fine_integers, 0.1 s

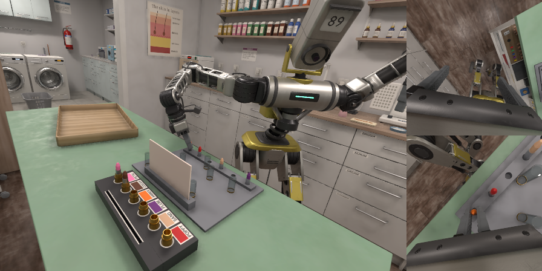R 110 -432 43, -4 42 -91, 100 9 0, 13. L 337 222 305, 0 0 -100, 0 -100 0, 110. Base. Camera 884 -457 398, -92 9 -37, 6 99 9
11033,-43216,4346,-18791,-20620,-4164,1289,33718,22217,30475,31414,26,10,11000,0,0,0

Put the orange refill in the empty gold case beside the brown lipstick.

11029,-43216,4446,-18799,-20621,-4165,16,33717,22218,30470,31414,26,8,11000,2,6,2
